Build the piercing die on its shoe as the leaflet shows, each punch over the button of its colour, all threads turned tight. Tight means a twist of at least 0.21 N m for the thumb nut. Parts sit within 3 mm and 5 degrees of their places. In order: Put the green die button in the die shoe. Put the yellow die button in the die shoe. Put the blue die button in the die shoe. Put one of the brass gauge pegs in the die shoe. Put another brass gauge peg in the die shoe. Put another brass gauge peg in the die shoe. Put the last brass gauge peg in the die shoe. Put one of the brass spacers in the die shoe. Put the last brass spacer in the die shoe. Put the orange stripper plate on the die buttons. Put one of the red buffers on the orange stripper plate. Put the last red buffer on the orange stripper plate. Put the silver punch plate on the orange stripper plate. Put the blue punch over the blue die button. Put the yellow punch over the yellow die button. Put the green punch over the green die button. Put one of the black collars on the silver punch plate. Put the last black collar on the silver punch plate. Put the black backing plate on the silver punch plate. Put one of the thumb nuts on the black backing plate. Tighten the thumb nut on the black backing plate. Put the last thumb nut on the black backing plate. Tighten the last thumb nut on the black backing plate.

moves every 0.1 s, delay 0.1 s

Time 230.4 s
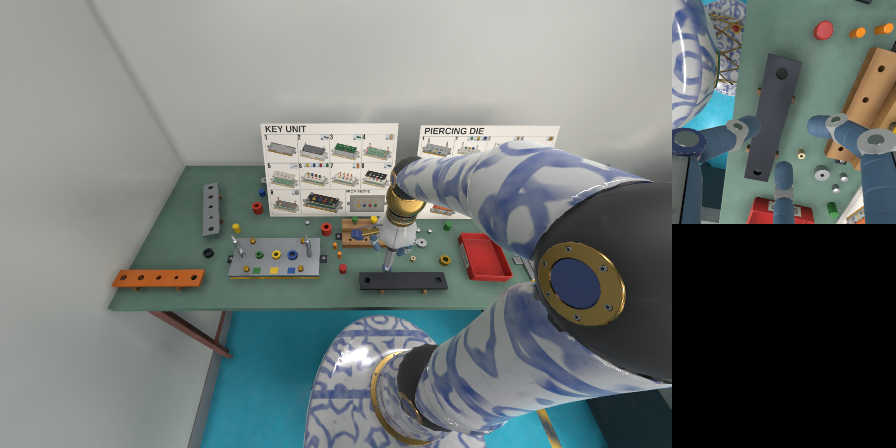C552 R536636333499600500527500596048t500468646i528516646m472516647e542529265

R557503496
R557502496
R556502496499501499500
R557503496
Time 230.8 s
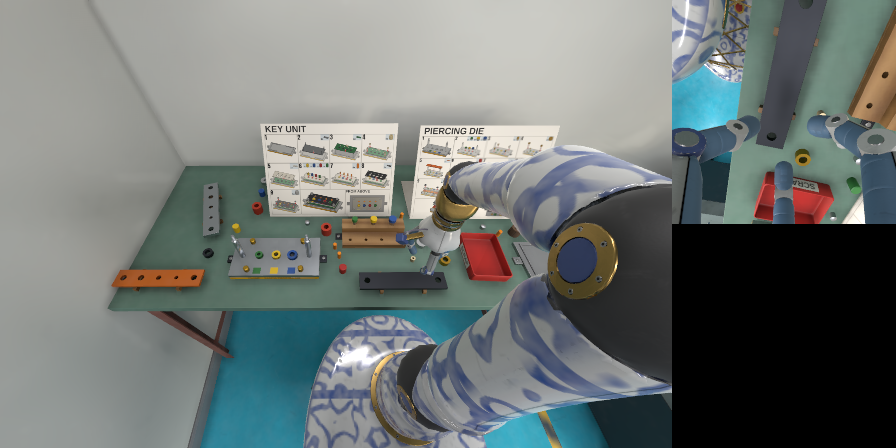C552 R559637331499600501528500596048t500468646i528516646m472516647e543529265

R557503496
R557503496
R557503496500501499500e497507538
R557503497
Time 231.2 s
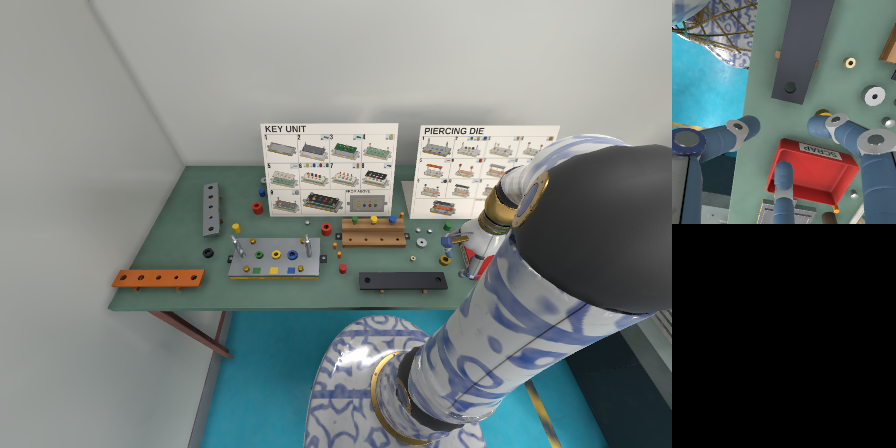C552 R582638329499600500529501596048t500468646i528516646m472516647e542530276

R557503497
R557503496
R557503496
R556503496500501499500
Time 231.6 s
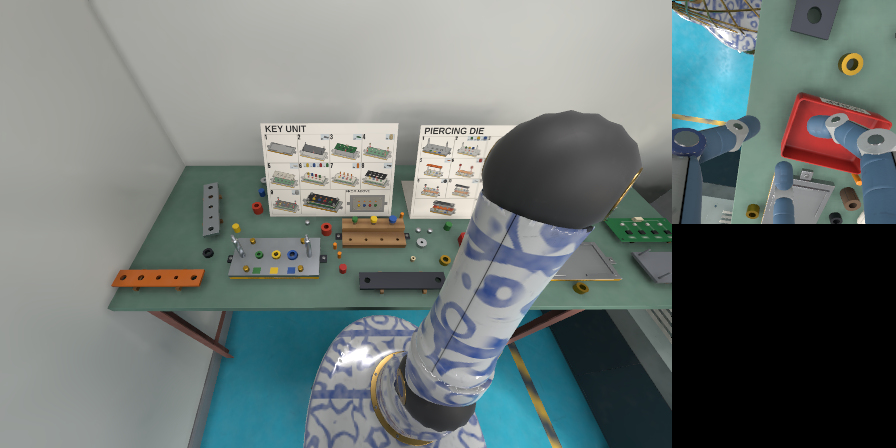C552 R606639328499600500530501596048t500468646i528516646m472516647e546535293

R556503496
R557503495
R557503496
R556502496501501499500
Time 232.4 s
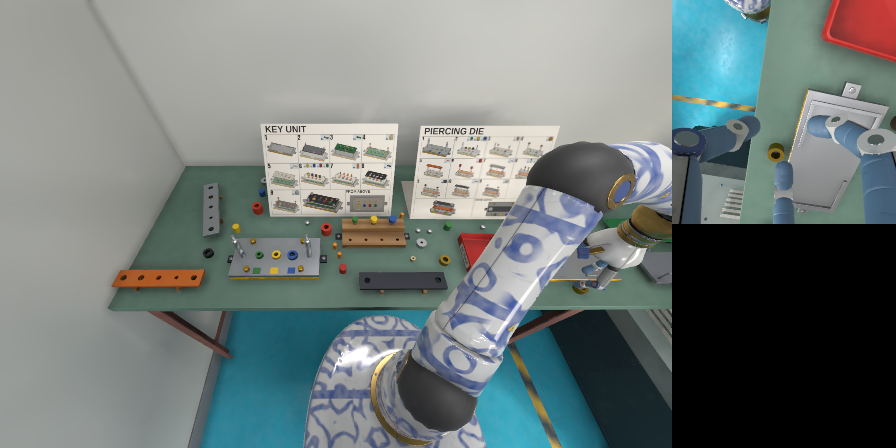C552 R653642324499600500531501595048t500468646i528516646m472516647e577555309

R541519497
R525526499
R511525501
R503519501
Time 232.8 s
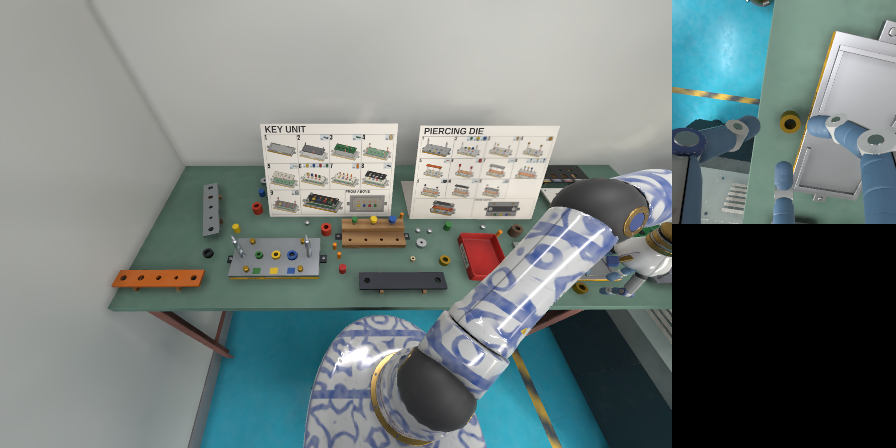C552 R670649322499600499532501595048t500468646i527516646m472516647e592569309

R500511500
hold
hold
hold
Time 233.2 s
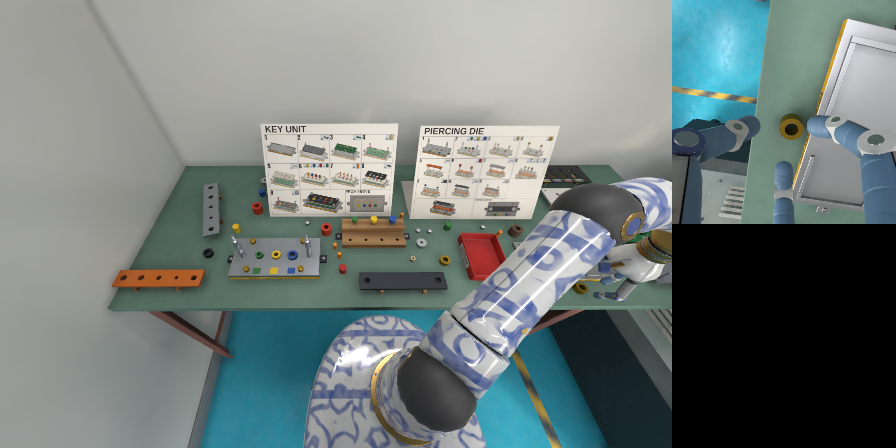C552 R671654322499600500532500595048t500468646i528516646m472516647e593571309

R500492500
R500483500500501500500
R500479500500505500500
R500480501500510500500
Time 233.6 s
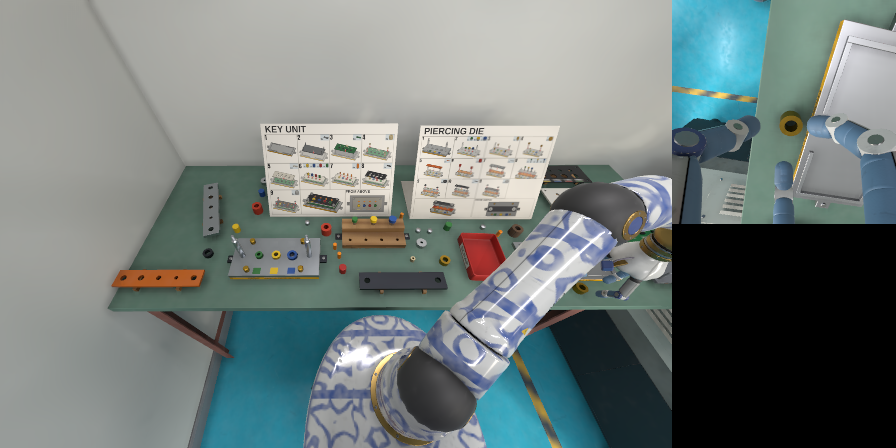C552 R671651322500600500532500595048t500468646i528516646m472516647e593569309

R502483502500515500500
R504486503500518500500
R507493506500519500500
R508500508500519500500
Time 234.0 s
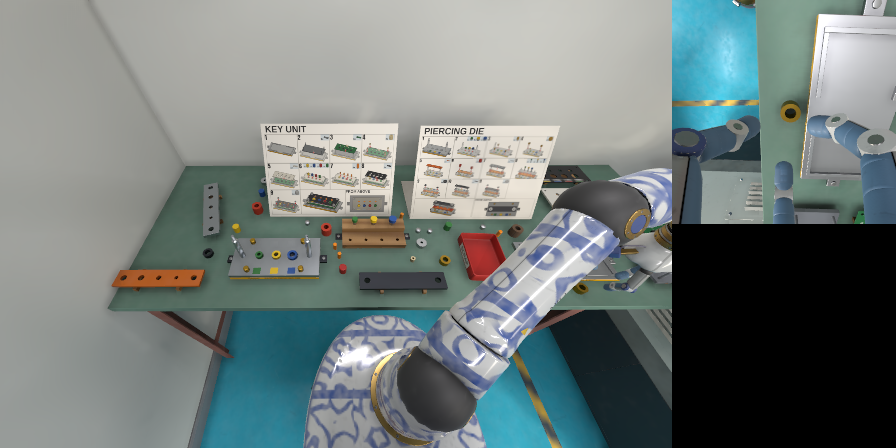C552 R671644323500600500550500586048t500468646i528516646m472516647e593569308

R507508506500520500500e505515506
R504514503500519499500
R501520502500514499500
R500523501500508500500
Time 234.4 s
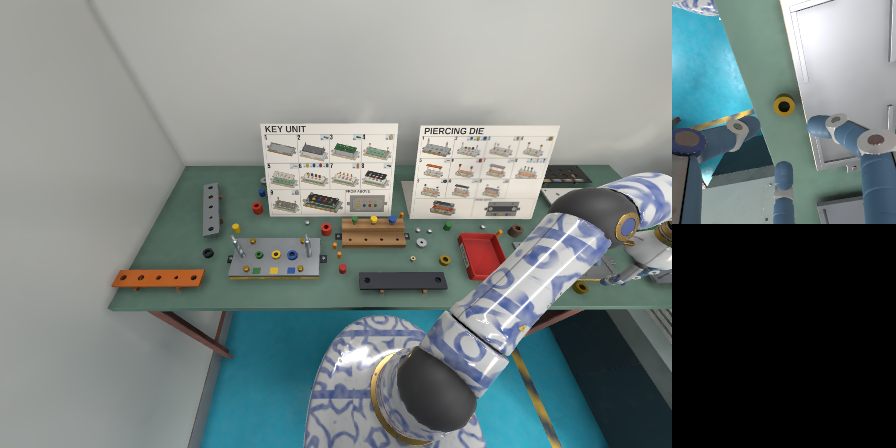C552 R674646326500600500572500569048t500468646i527516646m472516647e595574310

R500522500500504500500
R500519500
R500510500
R500503500
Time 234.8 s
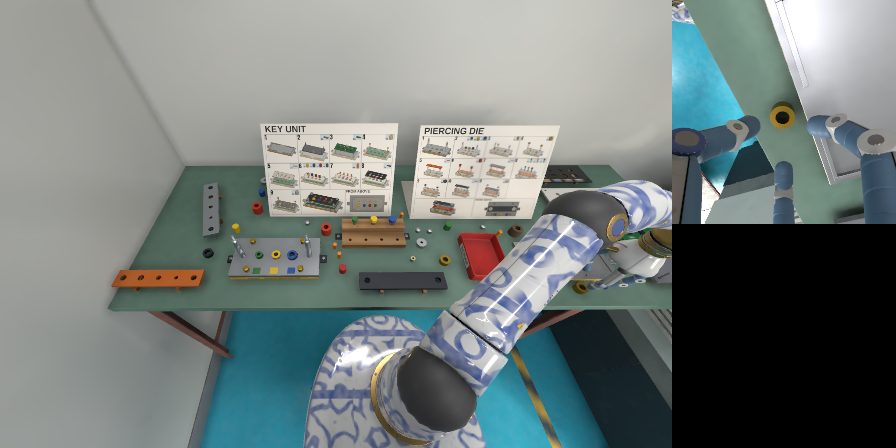C552 R674655326500600500578500563048t500468646i528516646m472516647e596577312

hold
hold
R500506500
R500512500
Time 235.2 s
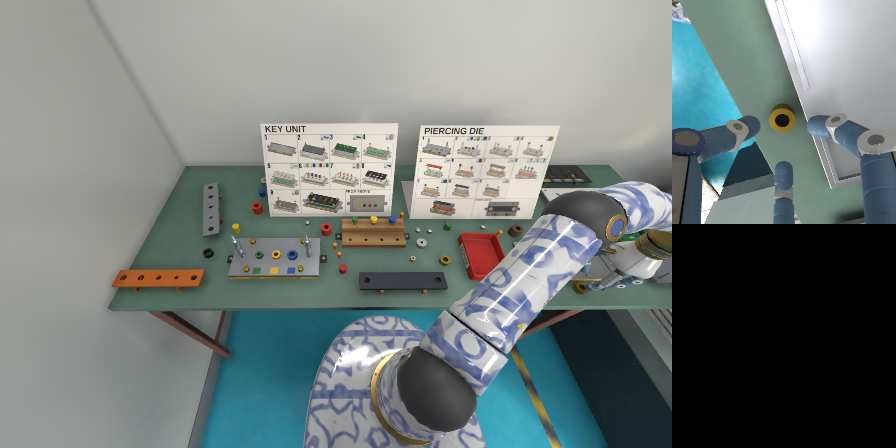C552 R674656326500600500578500563048t500468646i528516646m472516647e596577312

R500517499
R500517499t500502500i498499500m503499500
R500515499t500504500i496498500m504498500
R500513500
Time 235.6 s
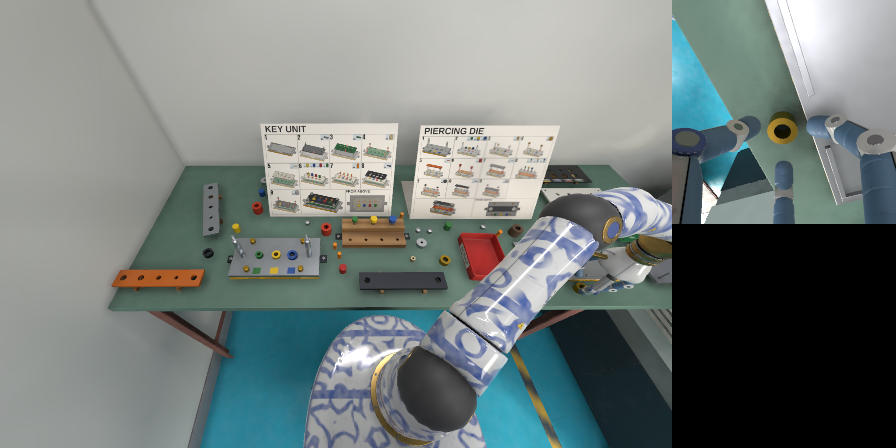C552 R674663326500600500578500563046t500469646i527515646m473516647e596579313

R500509500t500505499i493496498m507496498
R500507499t500501501i499500501m501499500
Rt500503500i498499501m504498500
Rt500504501m503498501
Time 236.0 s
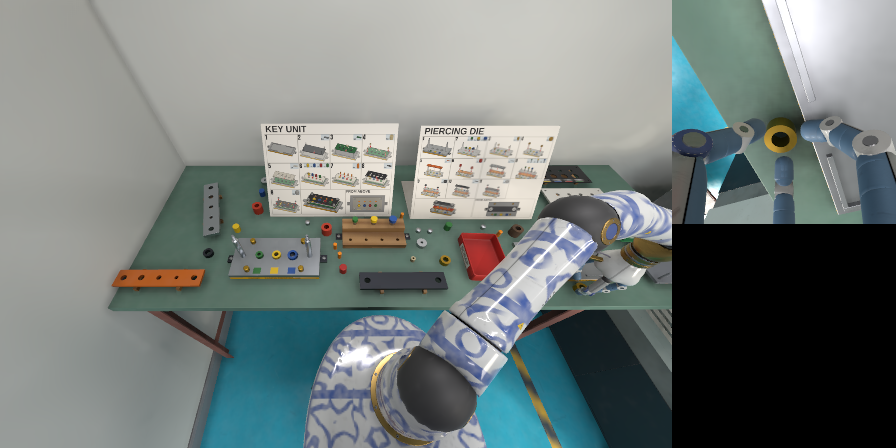C552 R675665326500600501577499563036t500473646i522513644m478513646e597581313

Rt500505500m504498500
Rt500505500m504497500
Rt500505500i499499502m504497500
Rt500505500i503502502m504497500
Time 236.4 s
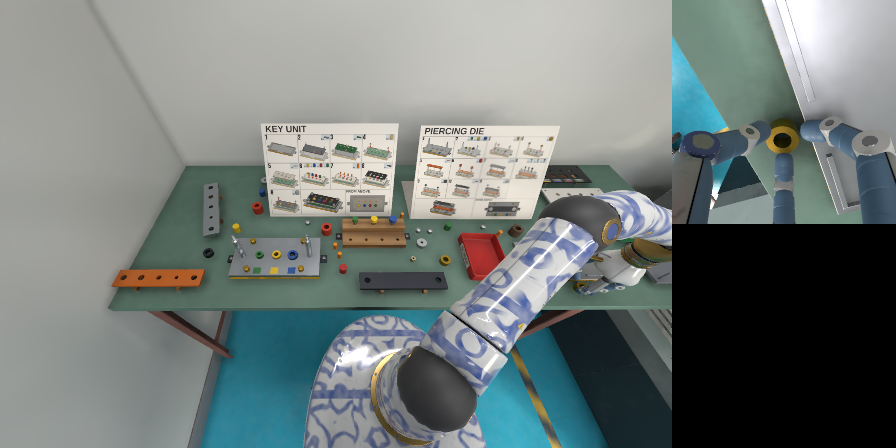C552 R675665326500600501577499563029t500479647i522513645m482511647e597580313

Rt500505498i496498500m507496497
Ri495497499m507496496
Rt500506497i493496498m507494496
Ri496498499
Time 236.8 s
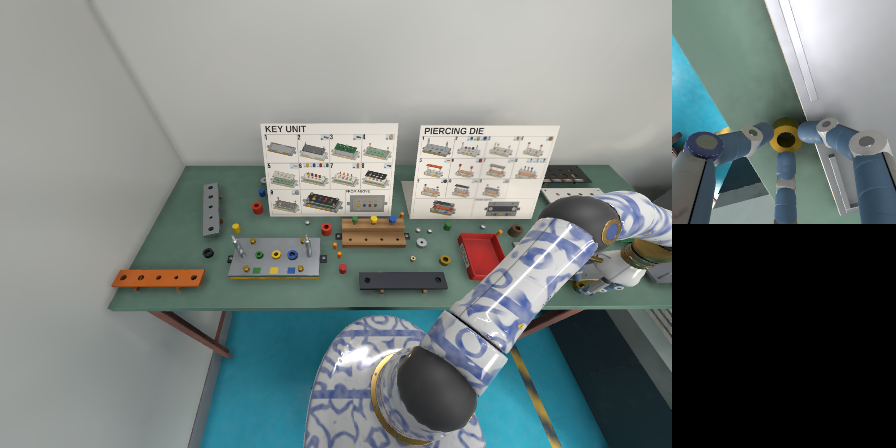C552 R674666326500600501577499563024t500481646i519511644m485511646e597581313

Rt500506498
Rm505493497
hold
R500501500
R500497500
R500487500
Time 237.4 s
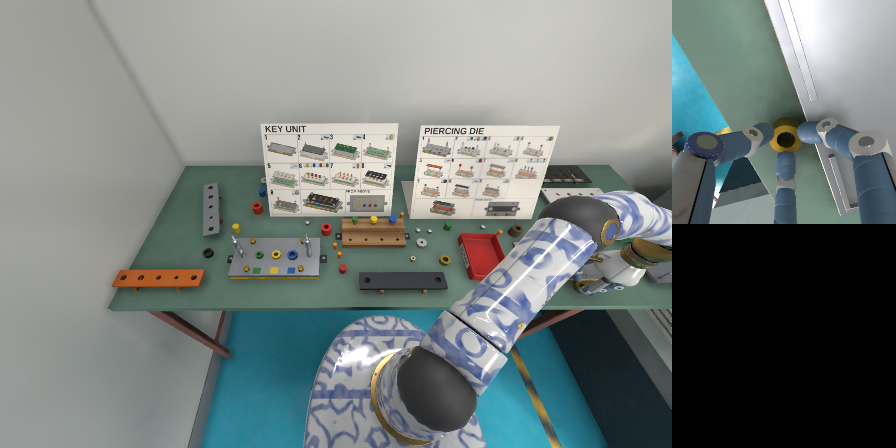C552 R674666326500600500578500563024t500481646i519511644m485511646e597581313

R500472500m504493498
R499458500m504498499
R498449500500499500500t500502499i497498499m504499499e493483495
R495458500t500500502i501500503m499502503
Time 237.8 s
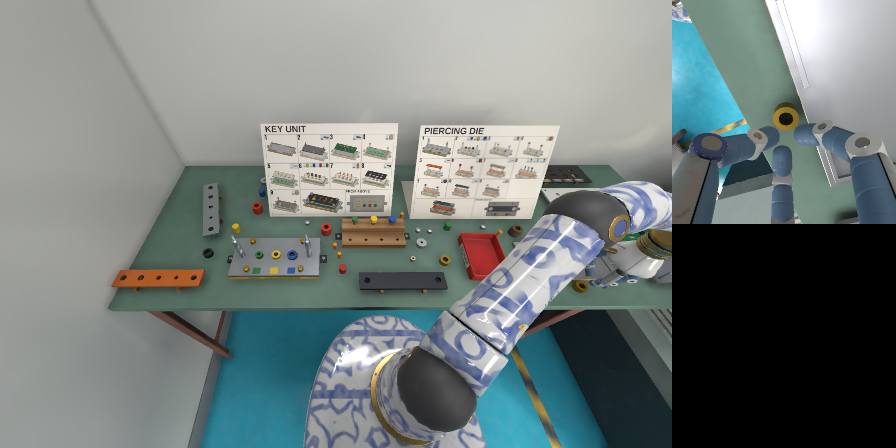C552 R674653326500600500577500563012t500487644i516509644m490504643e596576312

R495479501m499502503
Rt500500502i500500503m500501503
Rt500503501i497498501m503499501
R500500500t500504500i496498500m504498500
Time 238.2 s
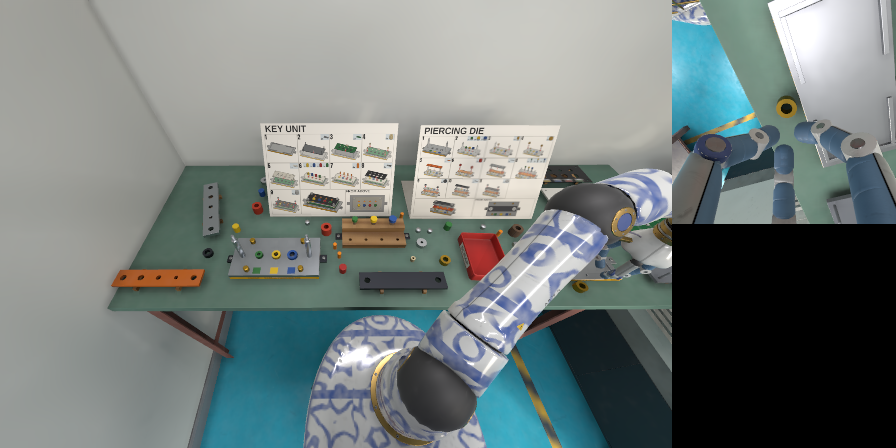C552 R673644326500600500577500564013t500487646i516509647m490506647e593572311

Rt500505500i495497500m505497500
Rt500505500i495497500m504497500
Rt500505500i495497500m503498500
R500500500500499500500t500494499i501500499m494503499
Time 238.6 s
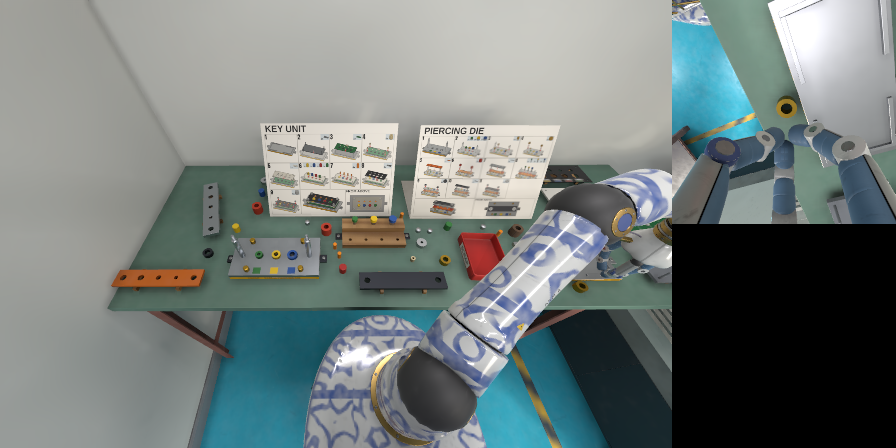C552 R673644326500600500577500564003t500492647i511506647m494504648e593572311

R500501500500497500500t500488500i507504500m489506499
R501503500500494500500t500484500i512507500m485508500
R501505500500490500500t500485500i513508500m485508500
R502507500500486500500
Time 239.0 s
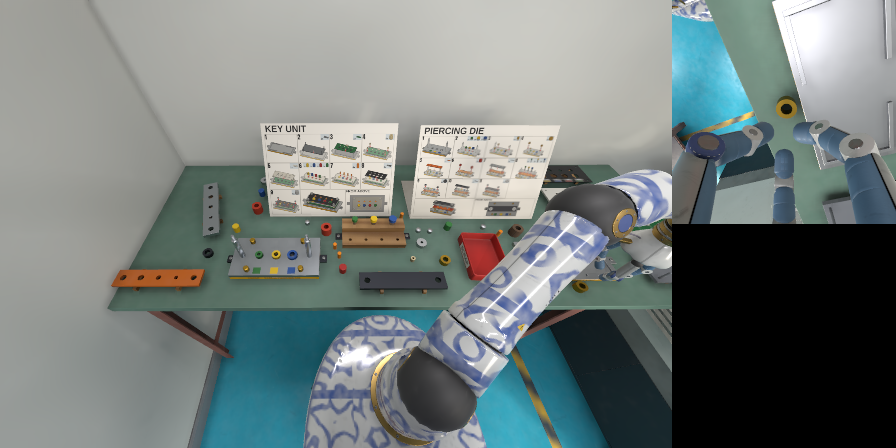C552 R673645326500600500573500568025t500479647i518510647m483510647e594572311

R502508501500484500500i505503500m495503500
R502508500500483500500
R502508500500483500500
R502508500500482500500
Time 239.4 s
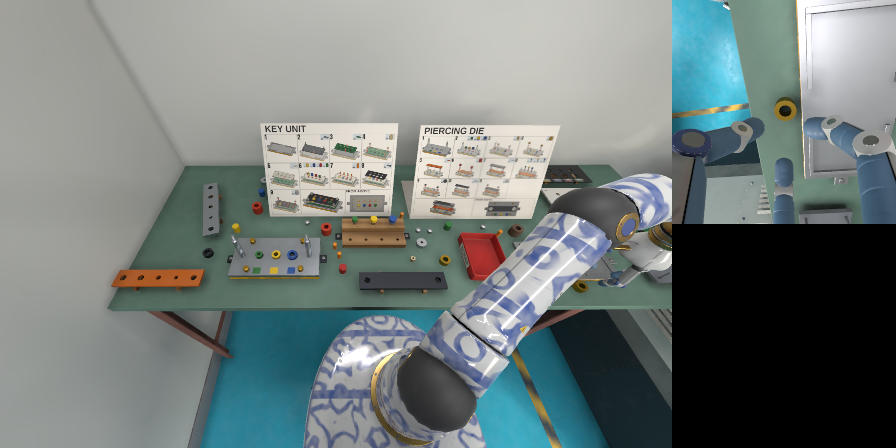C552 R674648326500600500555500583040t500472647i524514647m476514647e595573310

R502509500500482500500
R501509500500482500500
R501509500500483500500
R501508500500483500500
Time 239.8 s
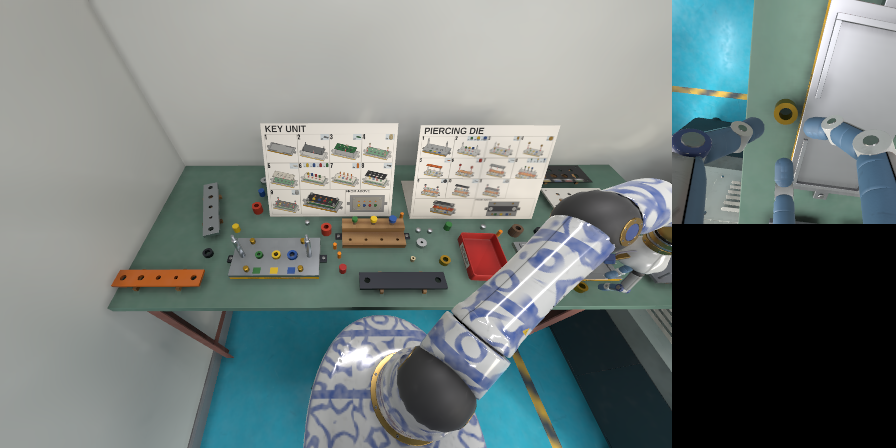C552 R674652326500600500532500595041t500472647i525514647m476514647e596574309

R501508500500482500500
R500508500500483500500
R500508500500485500500
R500508500500489500500
